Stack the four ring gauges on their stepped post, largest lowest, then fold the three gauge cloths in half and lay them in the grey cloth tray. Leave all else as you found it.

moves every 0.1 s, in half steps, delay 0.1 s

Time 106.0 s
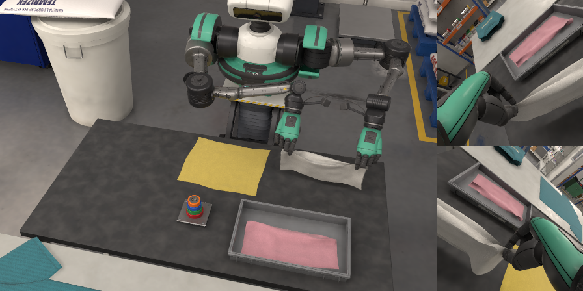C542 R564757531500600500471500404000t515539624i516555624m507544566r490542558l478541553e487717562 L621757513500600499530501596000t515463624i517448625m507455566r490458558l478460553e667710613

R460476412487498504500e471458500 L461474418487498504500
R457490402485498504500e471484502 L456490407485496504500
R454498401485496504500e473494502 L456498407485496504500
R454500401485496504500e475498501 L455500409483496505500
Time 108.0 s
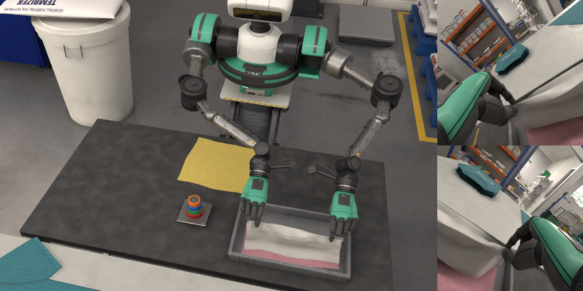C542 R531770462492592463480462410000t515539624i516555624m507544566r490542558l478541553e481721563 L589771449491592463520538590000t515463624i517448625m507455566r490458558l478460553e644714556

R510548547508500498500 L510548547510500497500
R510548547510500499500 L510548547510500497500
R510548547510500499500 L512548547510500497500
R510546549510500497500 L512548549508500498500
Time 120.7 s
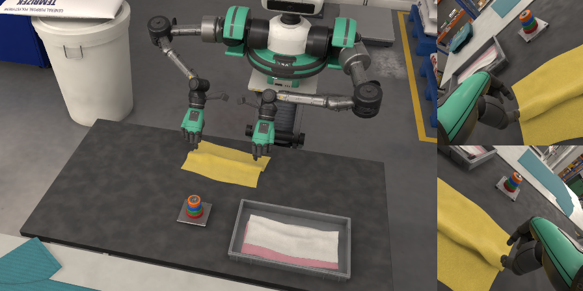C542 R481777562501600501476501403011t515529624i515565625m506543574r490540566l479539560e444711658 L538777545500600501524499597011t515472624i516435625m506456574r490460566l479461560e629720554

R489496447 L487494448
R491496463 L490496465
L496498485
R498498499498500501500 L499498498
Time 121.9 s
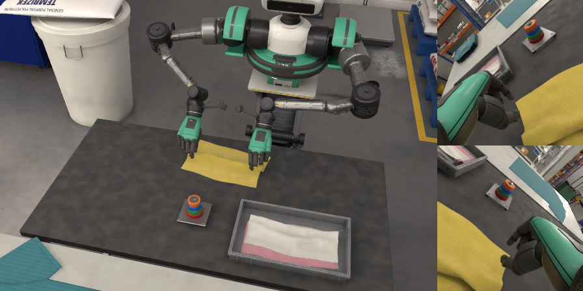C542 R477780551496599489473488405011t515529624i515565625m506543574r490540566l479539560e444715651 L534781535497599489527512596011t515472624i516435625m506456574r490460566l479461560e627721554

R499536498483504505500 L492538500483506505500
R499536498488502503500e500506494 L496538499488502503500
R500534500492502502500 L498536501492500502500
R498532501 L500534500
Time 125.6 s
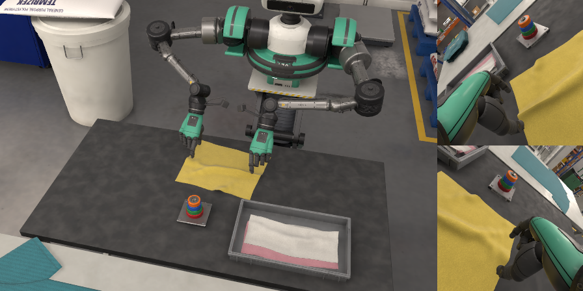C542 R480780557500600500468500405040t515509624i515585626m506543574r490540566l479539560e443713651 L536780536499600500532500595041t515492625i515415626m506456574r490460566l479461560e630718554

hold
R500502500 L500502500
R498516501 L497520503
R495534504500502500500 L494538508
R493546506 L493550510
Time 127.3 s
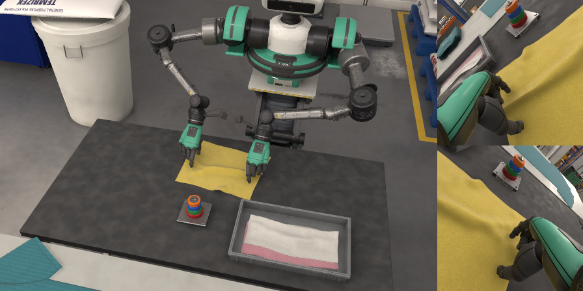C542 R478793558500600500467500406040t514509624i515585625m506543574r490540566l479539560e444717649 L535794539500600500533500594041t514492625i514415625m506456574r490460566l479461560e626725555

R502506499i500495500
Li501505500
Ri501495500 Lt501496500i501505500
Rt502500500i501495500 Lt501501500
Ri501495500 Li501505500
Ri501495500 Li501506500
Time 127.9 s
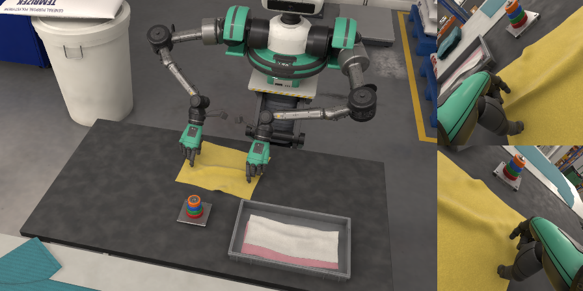C542 R479793558499600500467500406038t514510624i514582625m506543574r490540566l479539560e444717649 L535795538500600500533500595042t514493624i514416625m506456574r490460566l479461560e626725555

hold
Rt501501500i500495500 Lt501500500
Li501506500
hold
Ri501495500
hold
Rt502505500 Lt501496500i501504500
Rt502512500i502488499m500500497r500500498l500500498 Lt502488500i502511500m500500497r500499498l500499498
Rt502519498i502481497r500500497 Lt502481499i503519498r500500497l501500497
Rt502521498i502480497m500500497r500500497l501500497 L501506502504500499500t502480498i503521497m500500497r500500497l501499497
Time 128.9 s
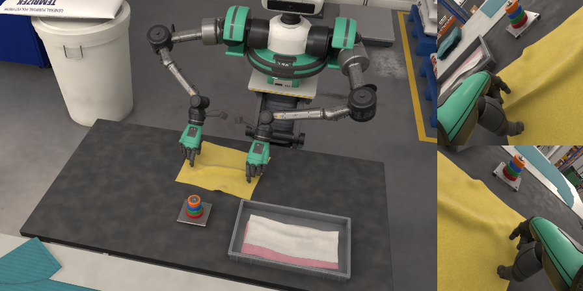C542 R479793558499600500467500406036t514510624i515579625m506544574r490541565l479539559e444717649 L534795538500600500533500594041t514493624i514418625m506456574r490460565l479461559e626725555

Rt503522497i501486497m500500497r500500497 Lt502481498i502519497m500500497r500500497l501499497
Rt502519497i501491498m500500497r500500497l501501498 Lt502482497i501512497m500500497r500500497
Rt502516497i501492499m500500497r500500497l501500498 Lt501484497i500509498m500500497r500500497l500500498
Rt502513497i501494499m500500497r500500497l500500498 Lt501487497i500507499m500500497r500500497l500500498
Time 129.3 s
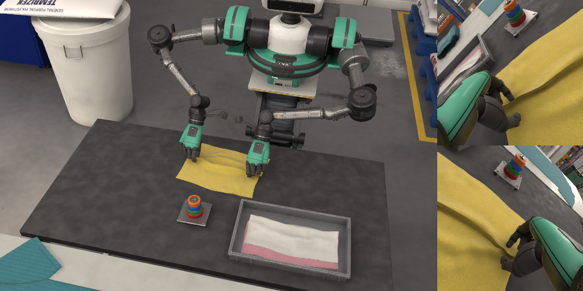C542 R479794559500600501467501406008t515528623i517557622m506543569r490540561l479540556e444717649 L535795539501600502533498594011t515475623i517441622m506456569r490460561l479460555e626726555

Rt501511498i500494499m500500497l500500498 Lt501489498i500506499m500500497l500500498
Rt501508498i501493498m500500497r500501497l500500498 Lt501490498i501506499m500500497r499499498l500499498
Rt501509498i501493498m500500497l500501498 Lt501491498i501507498m500500497r499499498
Rt501510497i501492497m500501498 L500504500t501490497i501508498m500499498l500499499
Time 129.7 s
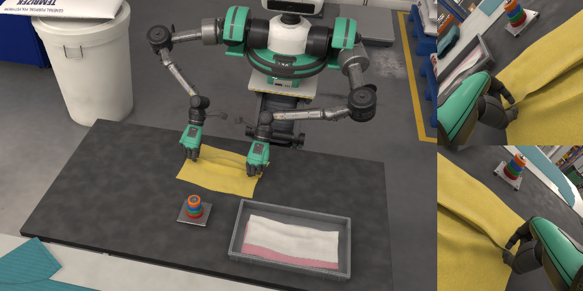C542 R479794558500600500467500406000t516537622i517553622m507544565r490541558l479540553e444717649 L535795539501600501533498594000t515465622i517447621m507456565r490459558l479460553e626726555

Ri501491497r499501499l500501499 Lt501490497i501509497r500499499l500499499
Rt501511497i501490497m500501499l500501499 Lt502489497m500499499
Rr500501499 Li502509497r500499499
Ri502489496r500502499 Lt502488497i502510497r500499499
Rt501513496i502488496
Lt501487496i501511496
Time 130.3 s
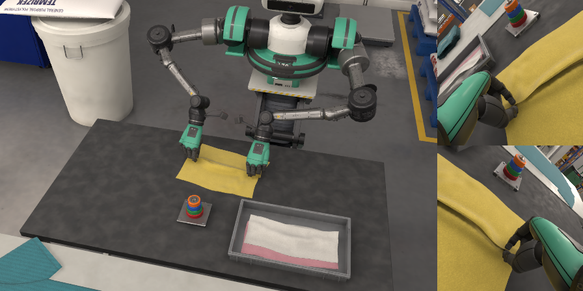C542 R479794558500600500467500406000t515537622i517553623m507545562r490543556l478542551e444717649 L535795538500600501533499595000t516465623i518449623m507455563r490458556l478458551e626726555

Lt501486495
Rt502514495i503487495 Li502512495
Rt502513496i502489496 Lt502487496i502510496
R499494502t501510497i501491497 L501494502t501490497i501507498
R501480502t500508498i499493498 L501478502t500492498i500505499
R500460500t501506498i500494498 L501458502t500494499i500505499
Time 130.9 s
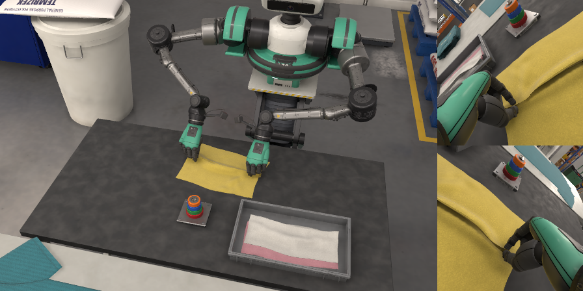C542 R479793558500600500467500406000t515538623i518552624m507545562r490543556l478542551e444717649 L534794539501600501533499594000t515464623i517449624m507455563r490457556l478458551e626725555

R500446500t501506498i500495498 L501442502i501504499e505470494
R501444502t501505499 L501438502t501495499e505468494
R500452500i500496499m500500501r500500501 L500446500m500500501e503472495
R500470500t501504499r500499501 L500468500i500504499r500500501
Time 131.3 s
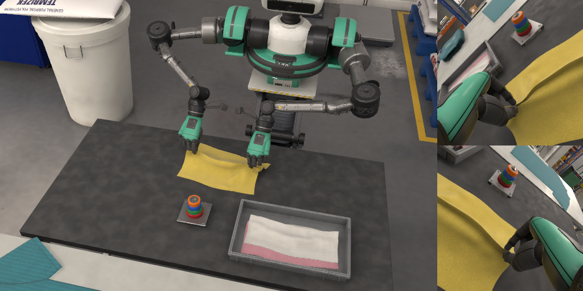C542 R479783558500600500467500406000t514538623i517552624m507545562r490543556l478542551e443714652 L535784539500600501533499595000t515463624i517449624m507455563r490457556l478458551e627720554

Rm500500501l501500501 L500488500t500496499l500500501
Rm500500501r500499501 Lm500501501l500501501
Rm500500502l500499501 Lm500501502r500500501
Rr500500501 Ll501501501
hold
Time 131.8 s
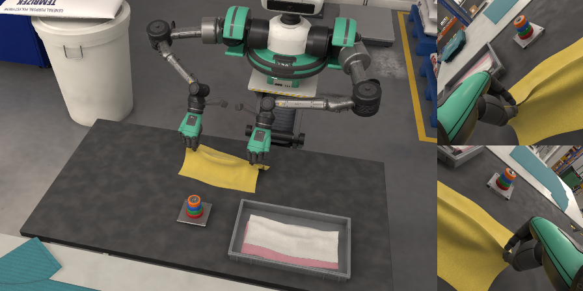C542 R479780558500600500467500406000t514537624i517552625m507545565r490542557l478541552e443713653 L535780539501600501533498595000t515463624i517449625m507456565r490458557l478459552e628718553

Rl501500501 Lr500500501
Rr500500501
hold
Rt501504499 Lm500500501
Ri500497499m500499501
hold
hold
hold
Ri501496499
hold
hold
hold
hold
hold
Ll500500501
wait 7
R500480500 L500478500
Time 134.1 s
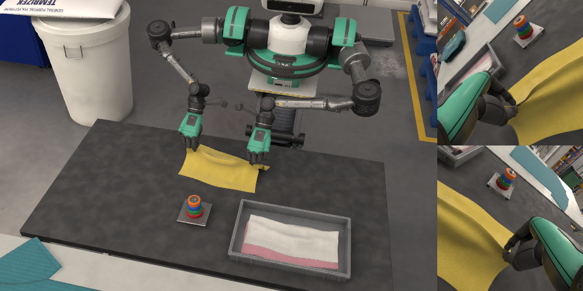C542 R479780558500600500467500406000t515538624i517552625m507544566r490542559l479541553e443713653 L534780539501600501533498595000t515463624i517449625m507456566r490458559l478459554e628718553

R500456500 L500456500
R500432500 L500432500
R500420500 L501420502
R498414501 L500414500e501458498
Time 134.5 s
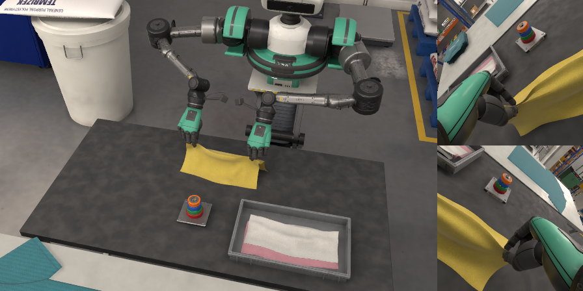C542 R479774558500600500467500406000t515538624i517552625m507544566r490542559l479541553e443712654 L534774539501600501533498595000t515463624i517449625m507456566r490458559l478459554e628715553

R498418501 L500418500e501456498
R499434498 L500432500
R499454498t501504499 L501452502
R500474500 L500474500
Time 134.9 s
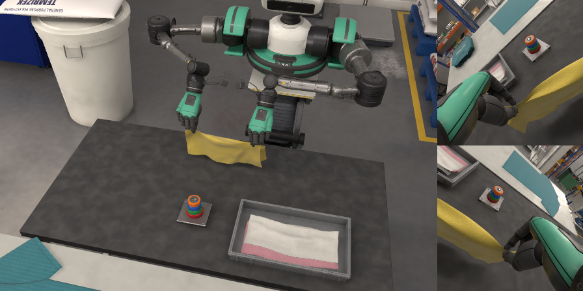C542 R479755558500600500467500406000t515538624i517552625m507544566r490542559l479541553e443709655 L534756539500600501533499595000t515463624i517449625m507456566r490458559l478459554e628707553

hold
hold
hold
hold
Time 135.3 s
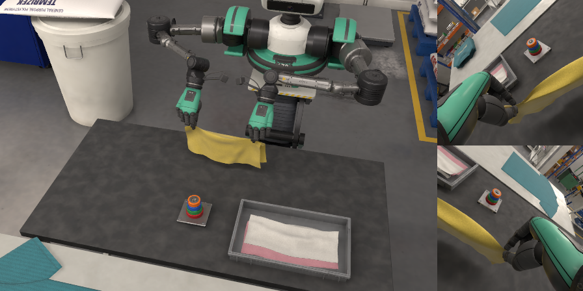C542 R479752558500600500467500406000t515538624i517552625m507544566r490542559l479541553e443708655 L534752539501600502533498595000t515463624i517449625m507456566r490458559l478459554e628706553

hold
B502501500
B509505500
B517509500
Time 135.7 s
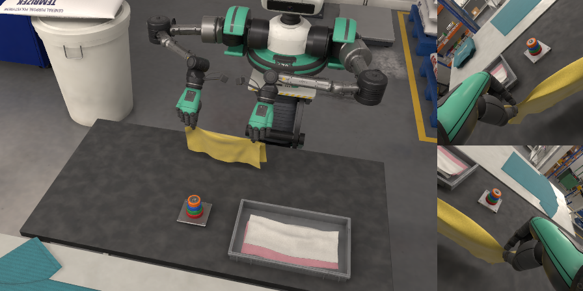C542 R479752558500600500467500406000t515538624i517552625m507544566r490542559l479541553e443708655 L534752539501600502533498595000t515463624i517449625m507456566r490458559l478459554e628706552

B523512500
B522511500
R501500496 B515507500
hold
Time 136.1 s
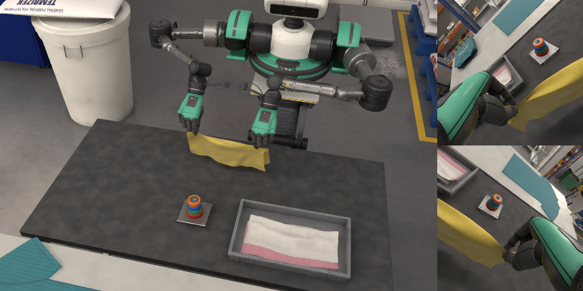C542 R481752550500600500467500406000t515538624i517552625m507544566r490542559l479541553e446708646 L536752531501600502533498595000t515463624i517449625m507456566r490458559l478459554e630706543

R496494514498500501500
hold
hold
hold
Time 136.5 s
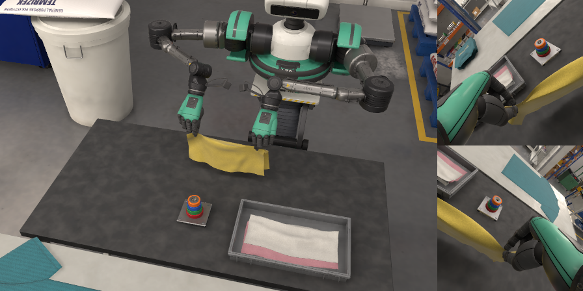C542 R481752549500600500467500406000t515538624i517552625m507544566r490542559l479541553e446708644 L536752529501600501533499595000t515463624i517449625m507456566r490458559l478459554e631706542

hold
R500500500 L500498500
hold
hold
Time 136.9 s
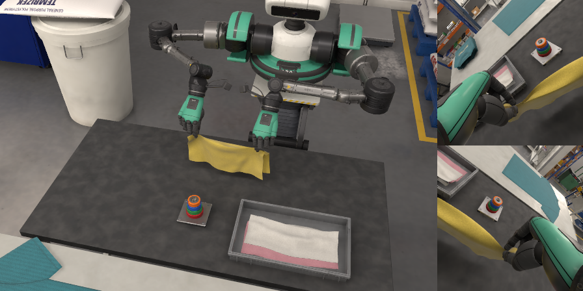C542 R481752547500600500467500406000t515538624i517552625m507544566r490542559l479541553e446708644 L537753528501600502533498595000t515463624i517449625m507456566r490458559l478459554e631706542

hold
hold
hold
hold
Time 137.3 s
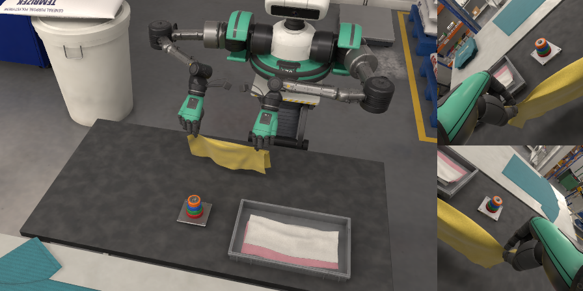C542 R481752547500600500467500406000t515538624i517552625m507544566r490542559l479541553e446708644 L537752528501600502533498595000t515463624i517449625m507456566r490458559l478459554e631706542

hold
hold
hold
hold
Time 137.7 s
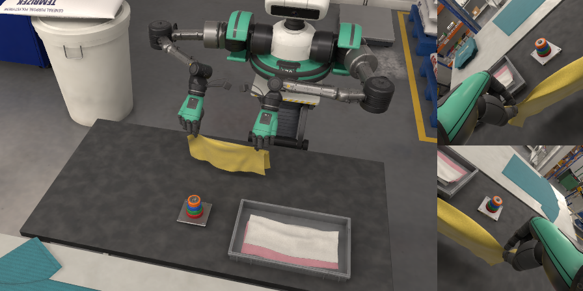C542 R481752547500600500467500406000t515538624i517552625m507544566r490542559l479541553e446708644 L537752528501600502533498595000t515463624i517449625m507456566r490458559l478459554e631706542

hold
hold
hold
hold
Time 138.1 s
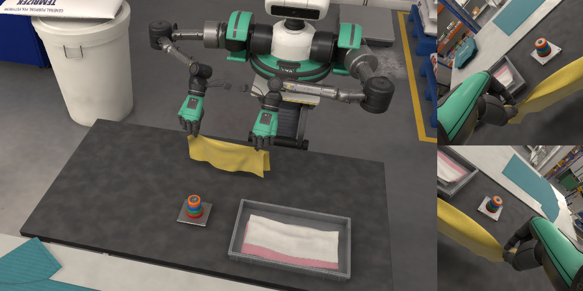C542 R481752547500600500467500406000t515538624i517552625m507544566r490542559l479541553e446708644 L537752528501600502533498595000t515463624i517449625m507456566r490458559l478459554e631706542

hold
hold
hold
hold
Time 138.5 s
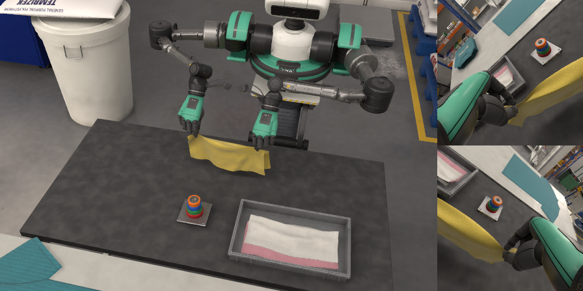C542 R481752547500600500467500406000t515538624i517552625m507544566r490542559l479541553e446708644 L537752528501600502533498595000t515463624i517449625m507456566r490458559l478459554e631706542

hold
hold
hold
hold
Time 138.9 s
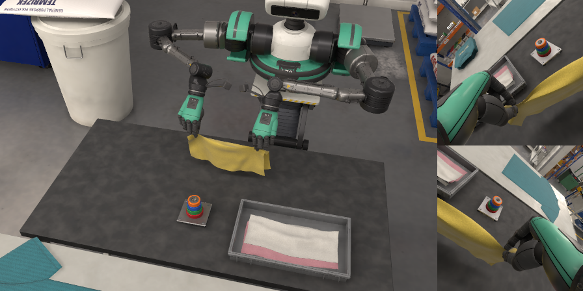C542 R481752547500600500467500406000t515538624i517552625m507544566r490542559l479541553e446708644 L537752528501600502533498595000t515463624i517449625m507456566r490458559l478459554e631706542

hold
hold
hold
hold
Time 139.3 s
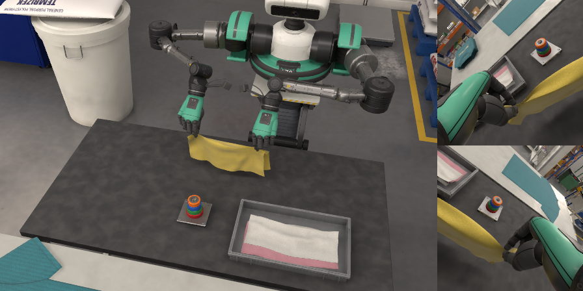C542 R481752547500600500467500406000t515538624i517552625m507544566r490542559l479541553e446708644 L537752528501600502533498595000t515463624i517449625m507456566r490458559l478459554e631706542

hold
hold
hold
hold
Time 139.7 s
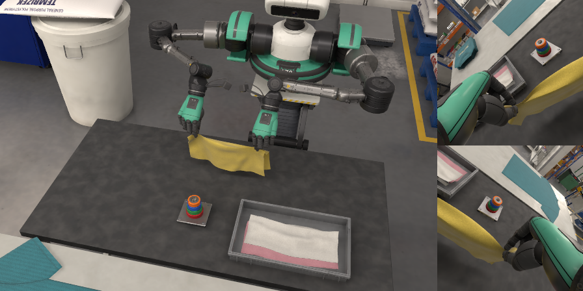C542 R481752547500600500467500406000t515538624i517552625m507544566r490542559l479541553e446708644 L537752528501600502533498595000t515463624i517449625m507456566r490458559l478459554e631706542

hold
hold
hold
hold
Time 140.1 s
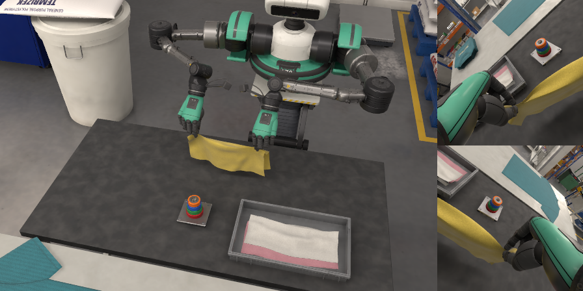C542 R481752547500600500467500406000t515538624i517552625m507544566r490542559l479541553e446708644 L537752528501600502533498595000t515463624i517449625m507456566r490458559l478459554e631706542

hold
hold
hold
hold
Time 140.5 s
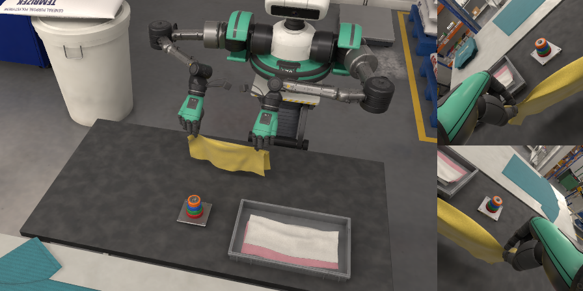C542 R481752547500600500467500406000t515538624i517552625m507544566r490542559l479541553e446708644 L537752528501600502533498595000t515463624i517449625m507456566r490458559l478459554e631706542

hold
hold
hold
hold
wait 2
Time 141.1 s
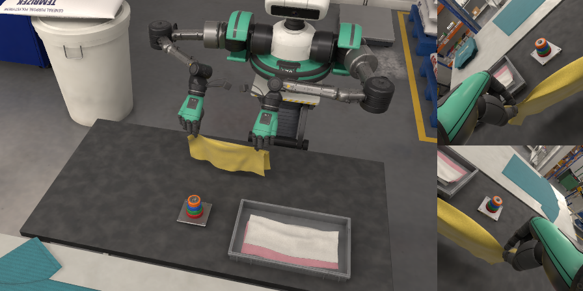C542 R481752547500600500467500406000t515538624i517552625m507544566r490542559l479541553e446708644 L537752528501600502533498595000t515463624i517449625m507456566r490458559l478459554e631706542

hold
hold
hold
R501498498 L501500498
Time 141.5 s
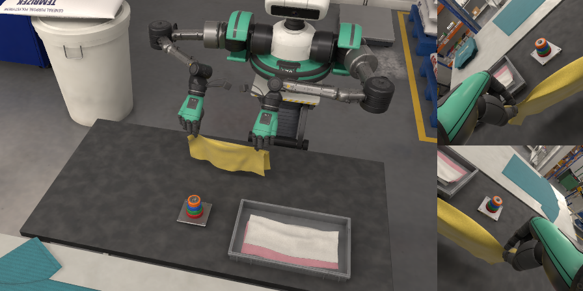C542 R481752547500600500467500406000t515538624i517552625m507544566r490542559l479541553e446708644 L537752528501600502533498595000t515463624i517449625m507456566r490458559l478459554e631706542

R512498478496500501500 L511498480496500501500
R524500455494498502500 L525498457494498502500
R538500429490496503500 L539500432490498503500
R547500411488498503500 L549500417488498503500
